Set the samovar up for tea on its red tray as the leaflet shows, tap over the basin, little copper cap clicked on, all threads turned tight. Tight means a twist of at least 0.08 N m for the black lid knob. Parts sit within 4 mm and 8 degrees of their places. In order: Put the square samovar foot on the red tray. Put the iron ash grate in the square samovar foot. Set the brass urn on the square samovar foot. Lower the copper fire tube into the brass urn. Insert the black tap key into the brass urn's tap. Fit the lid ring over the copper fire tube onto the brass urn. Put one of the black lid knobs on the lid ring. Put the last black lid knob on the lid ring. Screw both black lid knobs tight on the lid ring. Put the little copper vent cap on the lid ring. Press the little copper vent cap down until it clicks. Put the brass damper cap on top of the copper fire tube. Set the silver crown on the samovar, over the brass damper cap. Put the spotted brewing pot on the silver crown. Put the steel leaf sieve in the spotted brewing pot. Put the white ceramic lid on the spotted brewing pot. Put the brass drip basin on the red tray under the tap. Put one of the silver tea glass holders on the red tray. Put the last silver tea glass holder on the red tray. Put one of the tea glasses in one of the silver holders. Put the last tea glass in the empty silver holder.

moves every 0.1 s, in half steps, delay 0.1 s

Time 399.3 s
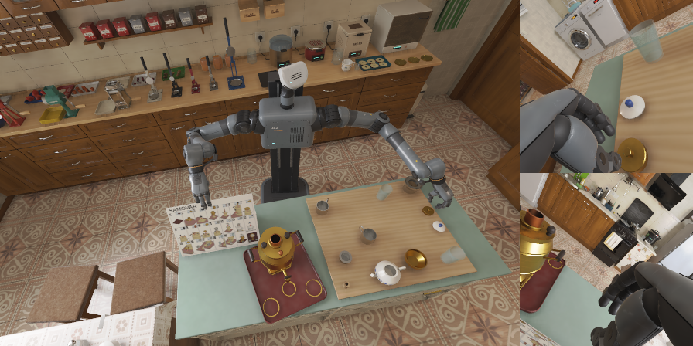C553 R428727385503598482515482403028t517525623i526569625m506569624r487540566e397730490 L707791402500600500436500577022t517473624i525434625m506434624r487460567e647734499

hold
L498514494500498500500
L494526489
L495532491502498499500
L499530498
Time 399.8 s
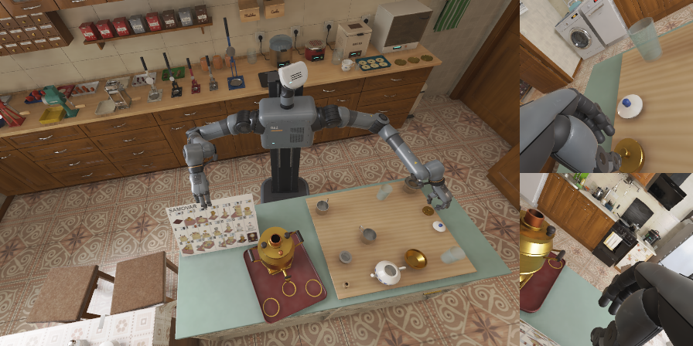C553 R428727385503598482515482403028t517525623i526569625m506569624r487540566e397730490 L706793401500600500435500576022t517473624i525434625m506434624r487460567e647735498

L500528500
L500528500
L500526500
L498526501
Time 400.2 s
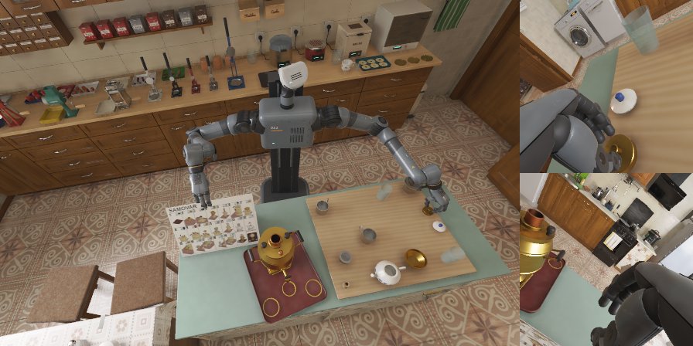C553 R428727385503598482515482403028t517525623i526569625m506569624r487540566e397730490 L706800400501600500435500576022t517473624i525434625m506434624r487460567e646738496

L500516500
hold
hold
hold
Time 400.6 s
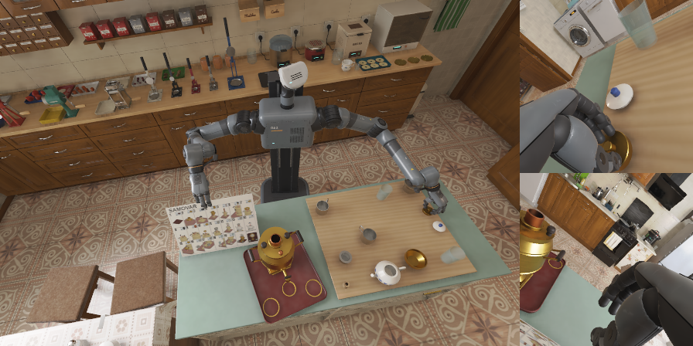C553 R428727385503598482515482403028t517525623i526569625m506569624r487540566e397730490 L706803400501600500435500576022t517473624i525434625m506434624r487460567e645740495

L500502500t500494500i500505500m500505500
L500504500
Lt500494500i500505500m500505500
Lt500494500i500505500m500505500
Lt500495500i500505500m500505500
